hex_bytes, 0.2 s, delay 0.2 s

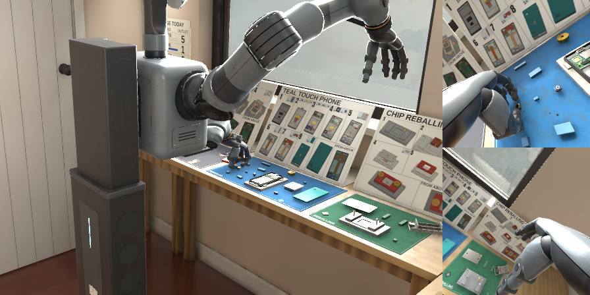R 422 230 1315, 0 100 1, 75 -1 66, 96, tips 17 -13 122, 29 106 123, 6 107 125, -18 107 121. L 81 660 1736, 1 100 1, -61 1 -79, 6, tips 17 -31 108, 25 -62 109, 6 -44 75, -13 -40 67. Base. Camera 667, 1 32 95, 100 -3 0

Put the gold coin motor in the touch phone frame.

800800800800800800000800800800800800800800800800800800800800800800800800800FF98008008007FE815801800800800800800800800800800
